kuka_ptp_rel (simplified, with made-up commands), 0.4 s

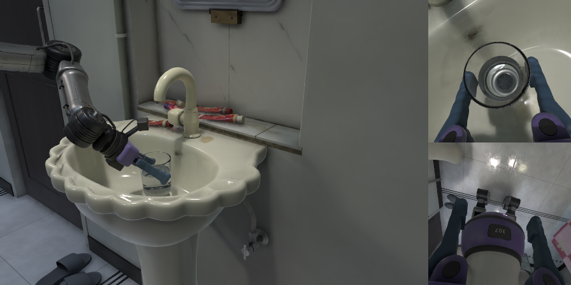R joints 119 3 -82 85 -62 100 -93, 373 57 1076, 0 0 -100, 0 -100 0, 100. L joints -4 79 -19 113 23 -83 106, 400 603 749, 26 68 -68, 93 -36 0, 84. Torso joints 120. Camera 1029 58 1164, -58 72 -39, 78 63 -1

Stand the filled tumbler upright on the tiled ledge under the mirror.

L: PTP_REL {A1 0.41, A2 1.26, A3 1.17, A4 1.11, A5 2.42, A6 -0.84, A7 -0.48}
L: GRIP(74.1)
